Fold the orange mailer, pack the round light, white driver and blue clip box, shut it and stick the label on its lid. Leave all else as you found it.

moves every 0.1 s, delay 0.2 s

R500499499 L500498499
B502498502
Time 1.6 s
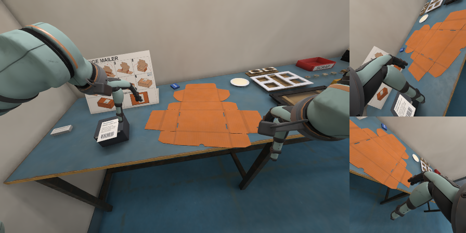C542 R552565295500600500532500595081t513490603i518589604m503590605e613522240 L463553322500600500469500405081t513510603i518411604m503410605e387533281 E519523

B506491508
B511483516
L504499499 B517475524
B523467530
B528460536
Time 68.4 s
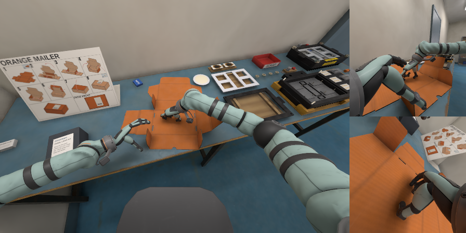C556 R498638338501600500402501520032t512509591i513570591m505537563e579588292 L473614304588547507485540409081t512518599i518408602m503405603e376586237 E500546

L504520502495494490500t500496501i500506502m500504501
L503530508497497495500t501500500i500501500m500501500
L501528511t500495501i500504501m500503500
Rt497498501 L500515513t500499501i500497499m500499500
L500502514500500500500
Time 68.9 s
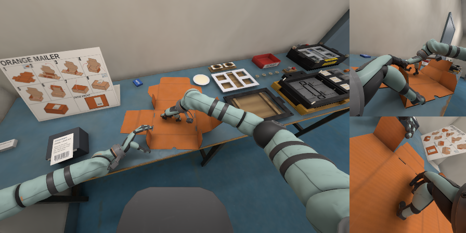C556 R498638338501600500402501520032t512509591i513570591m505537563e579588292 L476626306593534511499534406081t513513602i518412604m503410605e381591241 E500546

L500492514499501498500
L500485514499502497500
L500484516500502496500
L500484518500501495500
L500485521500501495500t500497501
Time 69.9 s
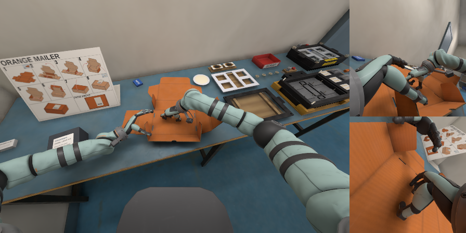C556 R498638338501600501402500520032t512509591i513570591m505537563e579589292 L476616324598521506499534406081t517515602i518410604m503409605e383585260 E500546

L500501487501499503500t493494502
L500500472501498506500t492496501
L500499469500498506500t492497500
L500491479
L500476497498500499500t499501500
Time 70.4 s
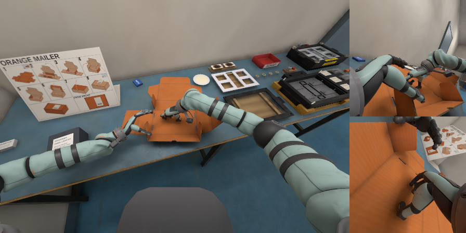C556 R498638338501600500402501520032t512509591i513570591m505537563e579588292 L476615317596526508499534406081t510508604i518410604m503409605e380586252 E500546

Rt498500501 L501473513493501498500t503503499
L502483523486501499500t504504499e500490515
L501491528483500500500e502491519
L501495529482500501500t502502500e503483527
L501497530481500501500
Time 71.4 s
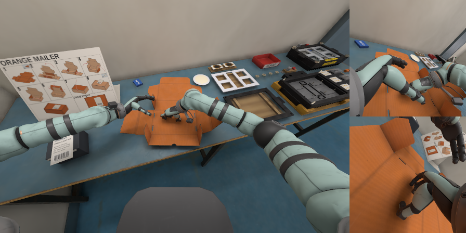C556 R498638338500600500402500519032t512509591i513570591m505537563e579589292 L477606341596527493497483401081t513512603i517410604m503409605e384572272 E500546

L500513549488500503500
L500517543490499503500
L500526531493499502500
L500539515
L500537501499499501500
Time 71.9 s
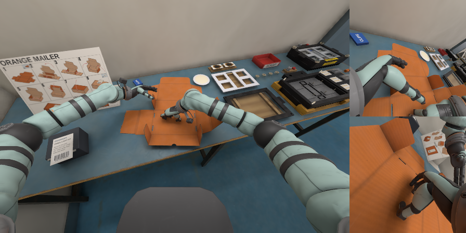C556 R498638338501600500402500519032t512509591i513570591m505537563e579588292 L477614364595528486497463407081t513512603i517410604m503409605e400579285 E500546

L500521492
L500504489500499499500
L499492489499498497500
L499486489499498496500
L499484487499498496500i500502501m500501500
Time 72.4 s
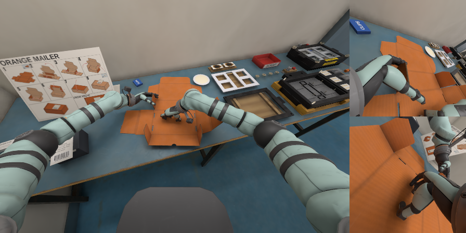C556 R498638338500600500402500519032t512509591i513570591m505537563e579588292 L477622361596526488498462407081t513512603i518408603m504408604e401585282 E500546

Rt498499502i500503502 L499484484499498495500m500504501
L500486482498498494500
L499488480498498494500m498508502
L499491478498498495500m497510503
Rt497499502 L500494477498498495500m497511503e486497486
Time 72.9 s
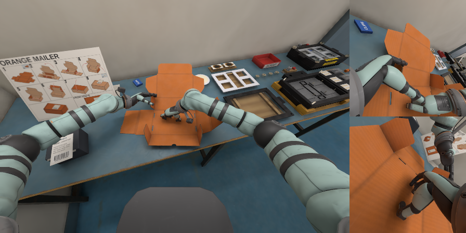C556 R498638337501600500402500519032t512509591i513570591m505537563e579588292 L476614353598517491499461408081t513512603i518410604m506404603e392582276 E500546

Ri499503502 L500497477498498494500m496511503e489501485
Rt498499501 L499501478498498494500m496509502
L499504480498498495500
L500506482498499495500m495504501
L500507485498499496500m495502500
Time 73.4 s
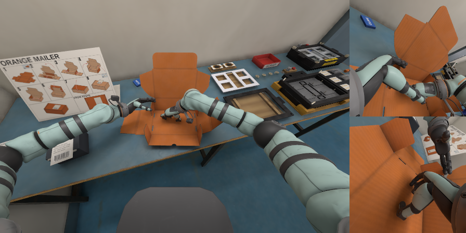C556 R498639338500600500402500519032t512509591i513570591m505537563e579589292 L476612341600508496499461408081t513512603i518410604m507413606e386583268 E500546

Rt497499502 L500509488498499497500m495500500
L500512492m494497499
L500512495m494494499
Rt499499502 Lm491493499
Lm489492498
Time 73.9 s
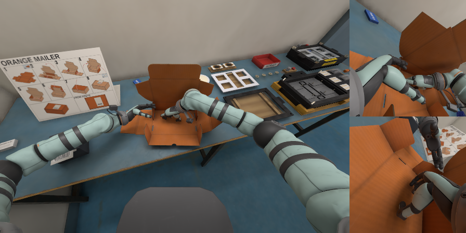C556 R498639338500600501402500520032t512509591i513570591m505537563e579589293 L476614336600503497498462408081t513512603i519410604m509417606e386589262 E500546

Lm487492498
Lm486491498
R501507500t499495505i500506505 Lm485490497
R501499500t499494506i500507506 Lm485490497
R499487491t500498502i500503502 Lm484489496
R494475476i500502502 Lm483488496
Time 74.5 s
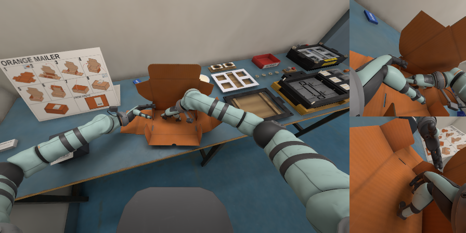C556 R498638338500600500402500519033t511508594i512572595m505537563e579588293 L476614336600504497498463407081t513512603i519410604m509415606e386589261 E500546

R491467466t502511497i501488498m500500498 Lm482487495
R491466463t502519496i502480496m500500497 Lm481486495
R491472467500503501500t501500497i500498495m500499500 Lm481485495
R492481475501508501500t500500499i500499497m500500501 Lm480485494
R494490483501512502500t500493499i499507499m500500502 Lm479485494
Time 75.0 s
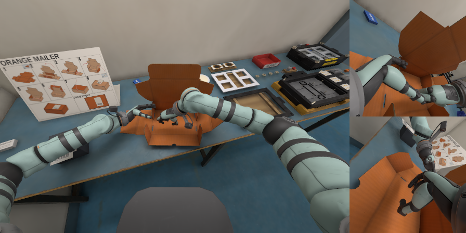C556 R494623321500600501402499521017t513519592i514560593m505537561e585584293 L476614335600504497498463407081t513512603i518410604m507414606e386589261 E500546

R495496488502516503500t500495499i500505500 Lm479485493
R496500491503518503500 Lm478485493
R496502492503518503500i500503500 Lm477485492
R496502493503518503500 Lm476485492
R496502493503518503500 Lm475485491
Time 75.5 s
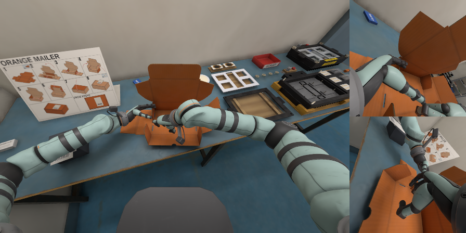C556 R491620314496600507413493549030t513510591i513569592m505537562e585589290 L476614335600504497498464407081t513512603i518410604m507412606e386589261 E500546

R496502492503518503500
R496502492503518502500 Lm474485491
R495502493504518502500
R495502493504518503500 Lm474484491
R496502492503518503500 Lm474484490
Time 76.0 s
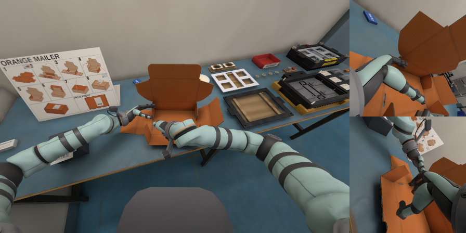C556 R489622310495599515435485575031t513510591i513569592m505537563e578600283 L476614335600504497498464407081t513512603i518410604m507412605e386589261 E500546

R496503493503518502500
R495503493503518502500
R495502493503517503500 Lm474484490
R496503493504517503500
R496506493504518502500 Lm473484490
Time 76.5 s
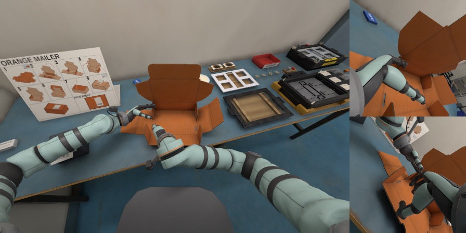C556 R486623305496597523465477591031t513510591i513569592m505537563e566612272 L476614335600504497498464407081t513512603i518410604m507411605e386589261 E500546

R496517495506514502500
R498532497510507501500e505502497
R500531505511502500500e511496509
R501515518510500500500 Lm473485491
R500498521510500500500
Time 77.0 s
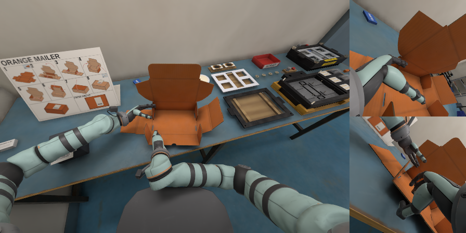C556 R485633304498593538485462591031t513510591i513569592m505537563e563616266 L477614335600504496498464407081t513512603i518410604m507409604e386589261 E500546

R500487515511500500500
R501482511511499500500
R501482510509500500500
R500484512506500500500e499493510 Lm473487491
R500486514e499492512
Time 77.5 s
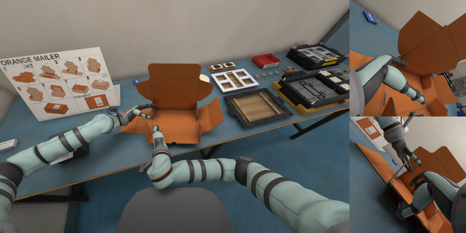C556 R485627311499583555485445582031t513509591i513569592m505537563e564613271 L476614335600504496498464407081t513512603i518410604m508408605e386589261 E500546

R500488516e499493510 Lm473488492
R500490517498500500500e499493509
R501493517497500500500e500493509 Lm473489492
R501496517496500500500
R501498514496500500500t499502499 Lm474490492
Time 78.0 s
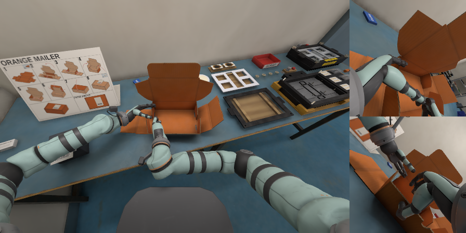C556 R485621319498583556484445582032t513508591i513569592m505537563e564609277 L476614335600504497498464407081t513512603i518410604m508407605e386589261 E500546

R500499508 Lm474491493
hold
Rt499502499 Lm474491493
hold
R500500504 L499512501498500500500
R500500506t499503499 L499514501505500501500m474491493
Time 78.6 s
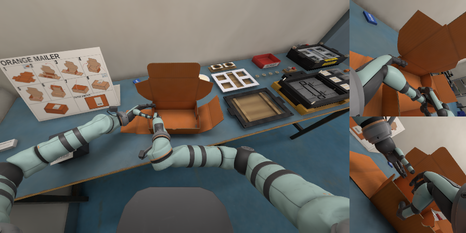C556 R485621322498585553484447584032t513508591i513569592m505537563e564608278 L476614335600504497498464407081t513512603i518410604m508408605e386589261 E500546

R499500505499499500500 L499515501509500501500
Rt500502499 L499515501510500501500m476490494
R500500503 L498515502511499501500m476491494
R500500502500500500500 L499514502511499501500
Rt501501499 L499514501511500502500m477495495
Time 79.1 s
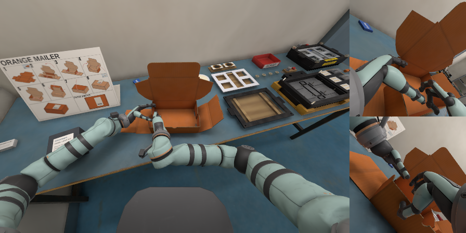C556 R485621323498585553484448584031t512510591i513569592m505537563e564607279 L476616335600507497498486401081t513512603i518410604m505407604e395604251 E500546

L499514501511500502500m478497495
L498512502507499501500t500496501i500503501m496505501
L498511503501499500500m502508502
R502499498t500499500 L499509504m503507502
R505495490 L500507503t491500500m500501500
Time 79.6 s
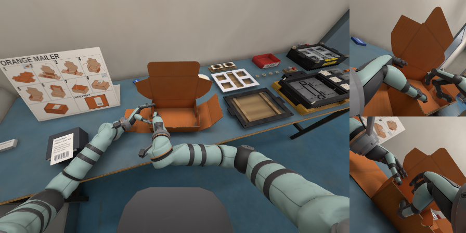C556 R485621323498585553484447583029t513511590i513569592m505537563e563607279 L476619335599511500499511401081t520510604i518412604m502407604e406614245 E500546

R505493487 L500505501t491489502i500510502m497503500
Rt500499500 Lt492474503i499519503m496508501
R501499498 Lt493470502i499519503m496512501
Rt500499500 Lt493486501i500506501m496508501
Lt494502500i500495499m496503500
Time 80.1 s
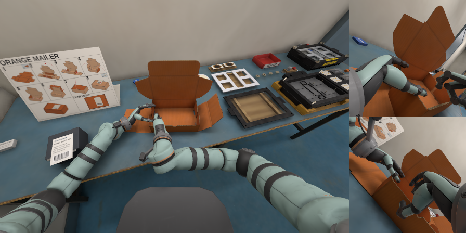C556 R486619319498585553484448584030t513510591i513569592m505537563e565609275 L476620336599510500499510400062t520494607i517426607m508414605e406613246 E500546

Lt494512500i500490499m496500501
Lt494514499i500491499m496499500
R501499499 Lt494513499i500493499
R502499500 Lt493511498i500495499m496499500
Lt493509498i500496499
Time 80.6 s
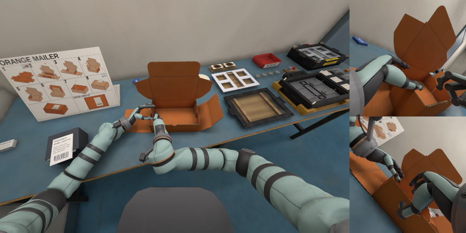C556 R486619318498585553484448584031t513509591i513569592m505537563e565609275 L476620336599510500499510400063t520493607i517421607m508416605e406613245 E500546

Lt492507498i500496499
Lt492507498m496500500
hold
Rt500500501i500501501
Rt501497506i500505507m499501509 Lm496500500
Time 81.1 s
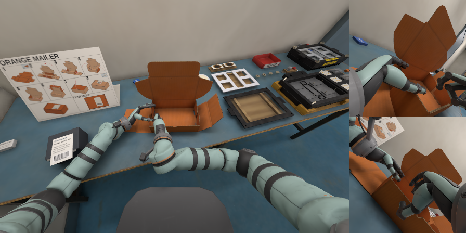C556 R487619318498585553484448584031t513509591i513569592m505537563e565609275 L476620336599510500499509400073t522501605i518416606m508414605e405613246 E500546

Rt502491511i502513512m499509527
Rt500484512i503515511m498532540
Rt500484507i504511506m499550533
Rt501490502i503505502m499539517
Rt499495499i502503500m500527503
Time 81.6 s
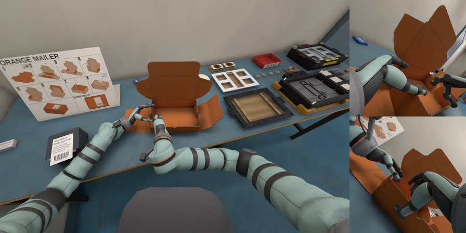C556 R487619319498585553484448584059t514497604i515585604m504552597e565609275 L476620336599510500499509400075t523503605i518416606m508414605e405613246 E500546

Rm500511499
hold
R510493502t499506501i500494501m500493499e509496504 Lt490504499
R527481506t500511501i500489501m500489500e524493506
R539473510t500511503i500492502m500495500e533491505 Li500499499
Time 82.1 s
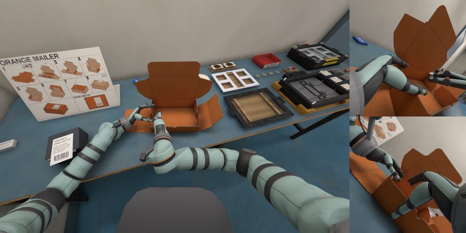C556 R487618319498585553484448584081t513490603i518589604m503589605e567608276 L476620336599510500499509400075t523503605i518416606m508414605e405613246 E500546

R542471510t500502500i500499500m500499500e535490504
R541475510500497501500t500502500i500499500m500499500e543484504
R540481510499492502500t500514500i500491500m500493500e556472504
R540485508498487504500t501530498i500481500m500488499e566459501 Lm496499500
R539488507498485505500t500494498i500502499m500499500e570450493 Li500496499
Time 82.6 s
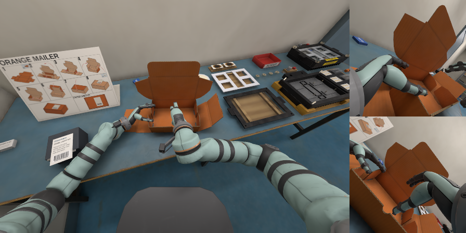C556 R508605323495585552481448583068t513500606i517579606m503580605e590599278 L476620336599510500499509400075t523504605i518418606m508414605e405613246 E500546

R538490507498483505500t500490499i500505499m500502500e566445484
R538491508498483505500i500509499m500505500e559442475
R538491507498483506500t500495499m500502500e549444469
R538490507498482506500
R538492508497482506500i500501500
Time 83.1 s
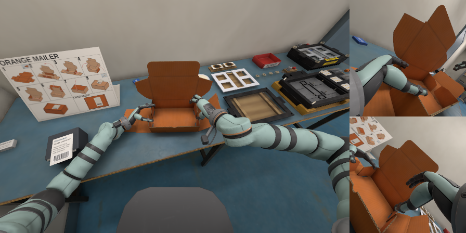C556 R528600327472585544461448576062t513502605i517577605m503577605e623570268 L476620336599510500499509400078t523504605i518415606m508413605e405613246 E500546

R537492508497482506500
R538496507498483506500
R539502506498484506500
R540512505498484505500
R541522503498484505500
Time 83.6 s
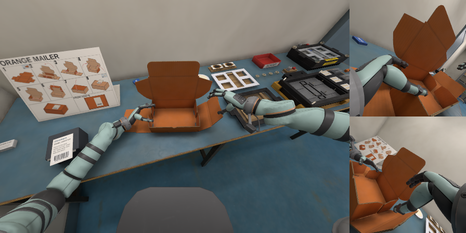C556 R549597331451582528444445562064t513501604i517578605m503577605e632547256 L476620336599510500499509400078t523504605i518414605m508413605e405613246 E500546

R542527502497484505500
R542529501497484505500
R531522500498488504500
R513510499499494502500
hold
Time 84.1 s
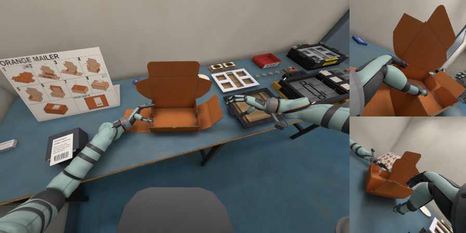C556 R572610331438578509433441546064t513501604i517578605m503577605e631552260 L476620336599511500499509400078t523504605i518414605m508413605e405613246 E500546

L499505499
hold
hold
hold
R497499501
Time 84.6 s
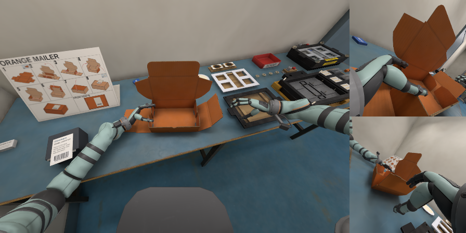C556 R574611331437577507432441544064t513501604i517578605m503577605e630553261 L476620336599510500499509400078t523504605i518414605m508413605e405613246 E500546

R496499502
hold
R499498500
hold
Lt489502500i500501500m496504500
L499505501t490493501i500507501m496506500
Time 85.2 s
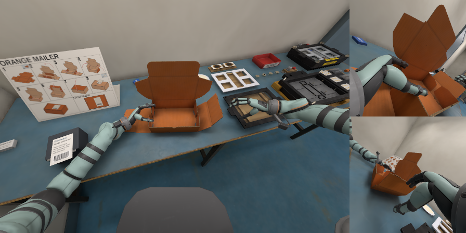C556 R573611331437577507432441544064t513501604i517578605m503577605e630553261 L476620336599510500499509400078t523504605i518414605m508413605e405613246 E500546

L500505503500499500500t491483501i499513501m496509500
L500504505t492474500i499517501m496510500
L500504506499498499500t492484500i499510501m496506501
L500504505499498499500t494497500i500501500m496501501
Lt495508500i500494499m496497500
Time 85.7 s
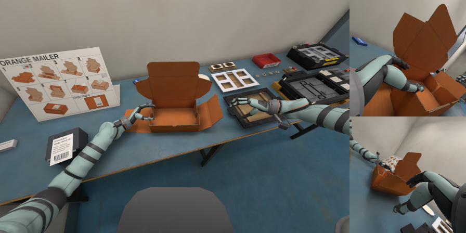C556 R573611331437577507432441544064t513501604i517578605m503577605e630553261 L476620338599511501500510400048t519487606i517430607m507423605e406614247 E500546

Lt496511500i500492499m496495500
Lt496511499i500492499m496495500
Lt495511499i500493499
Lt495509499m495498500
Lt494508499i500496500m495499500
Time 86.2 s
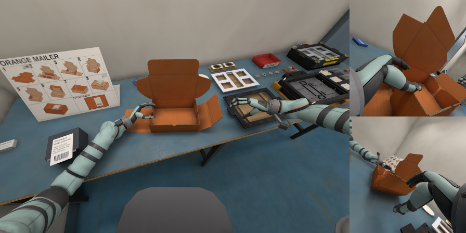C556 R573611331437577507432441544064t513501604i517578605m503577605e630553261 L476620339599510503502510401059t518493606i517424606m508420605e407614247 E500546

Li500497500m495499500
hold
Lt494505499
hold
Li500499499
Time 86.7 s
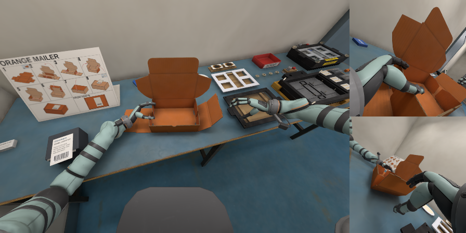C556 R573611331437577507432441544064t513501604i517578605m503577605e630553261 L476620339599510503502510401067t519498606i518419606m508418605e406614247 E500546

R488507505 Lt493504499
R471519512500498500500
R464514513501496499500
R466494507502495499500
R468482502503495499500 Li499499500
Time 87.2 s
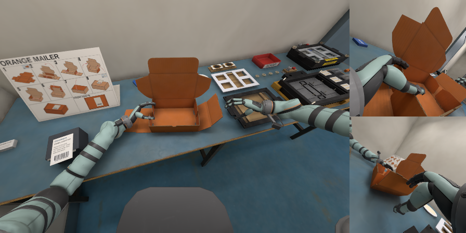C556 R565616335436577505431440542064t513501604i517578605m503577605e626559268 L476620339599510503502510400069t520500605i518419605m508418605e406614248 E500546

R466482501504495499500
R463486501504494499500
R460491501503494499500 Lm495500500
R458497502503494499500
R457503502504494499500
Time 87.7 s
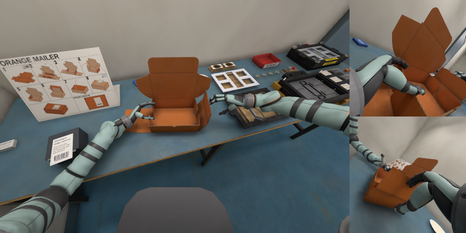C556 R546609336438578504426440531063t513501604i517577605m503577605e622558275 L476620339599510503501510400070t520500605i518418605m509417605e406614247 E500546

R462509501503494495500
R471513501503494488500
R480516502503495485500i501500500
R487520501502497484500t500501500m500499500
R493520501501499483500t500503500i500499500
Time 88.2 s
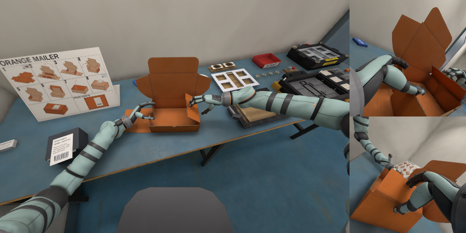C556 R527614337447585501417448518063t513501604i517578605m503577605e611557286 L476620339599510503501510400070t520500605i518418605m509417605e406614247 E500546

R496516500500500483500t500508500i500495500m500497500
R497512500500500484500
R498509501501500486500t500508500i500495500m500496500
R498508501500500487500t500508500i500496500m500496500
R499506500500500487500i500496500m500495500
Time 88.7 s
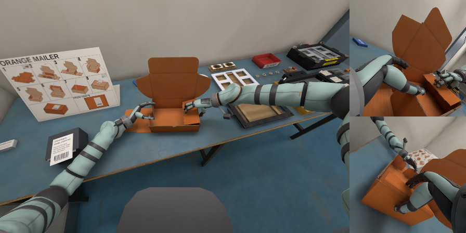C556 R525624337474597502405474516057t513505604i518573605m503575605e602547294 L476620339599510503501510400070t520500605i518418605m509417605e406614247 E500546

R499506500500500488500t501508500i500496500
R500506500500500490500t501508500i500496500m500495500
R501506501500500492500t501510500i500495500m500495500
R501505501500500494500t501510499i500495500m500495500
R501505500499500496500t500511499i500494500m500495500
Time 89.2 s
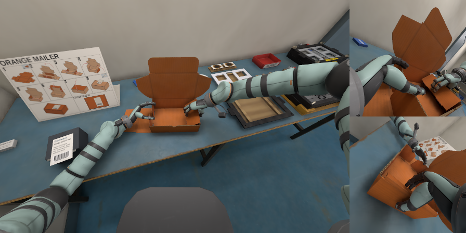C556 R527627338495600503401495516045t513511604i518568605m503569605e592537299 L476620339599510503501510400070t520500605i518418605m509417605e407614247 E500546

R502505500t500512498i500494499m500494499
R502505500t500513498i499493499m500494499
R502505500t501513498i499493499m500494500
R501504500t501513498i500493499m500494500
R501504500t501514497i500492498m500494499
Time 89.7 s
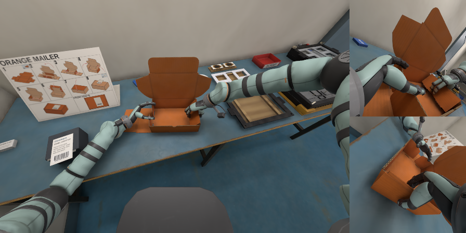C556 R528630338501600502401500516031t513518604i518560605m504563604e591537300 L476620339599510503501510400070t520500605i518418605m509417605e406614247 E500546

R501504500t501515496i500492498m500493498
R501504500t501516496i500491498m500493498
R501503500t501516496m500492498
R501502501t501516496i500491498
R501502501t501517495i499490497m500491498
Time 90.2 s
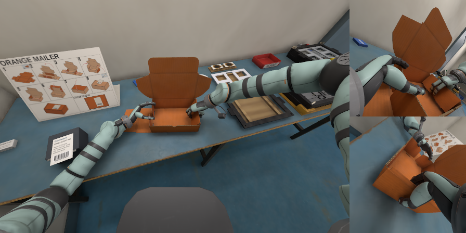C556 R529631338501600502401500516023t513523603i518557604m504560604e591538300 L476620339599510502501510401070t520500605i518418605m509417605e407614248 E500546

R501501500t501518495i499489497
R502500500t501518494i499488496m500490497
R502500501t501519494i499487496m500490497
R501499501t501519493i499486495m500488496
R501498501t501519493i500485495
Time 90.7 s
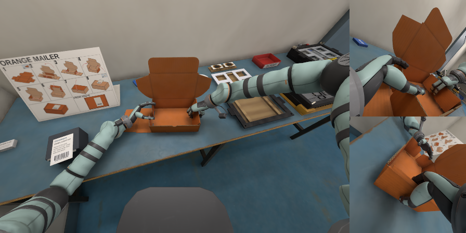C556 R530631338501600502401500516018t513526603i518556604m503558605e592538300 L476620339599510502501510401070t520500605i518418605m509417605e407614247 E500546

R502498500t502521492i500484494m501487495
R502498500
Rt502521492i499483494m501486495
Rt501521491i499482493m500486494
Rt502522491i499481493m500485494
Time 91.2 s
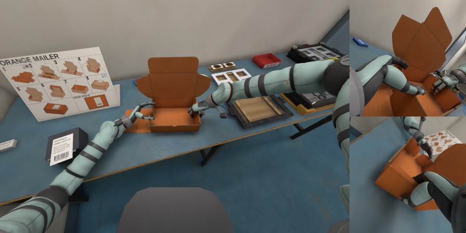C556 R531631338501600502401500516014t513529602i518554604m504557605e593538299 L476620339599510503502510401070t520500605i518418605m509417605e407614247 E500546

R500498500t502524489i499481492m500485493
hold
R501498501t502526488i500480491m501484493
hold
R500499500t503527487i500479490m501483492
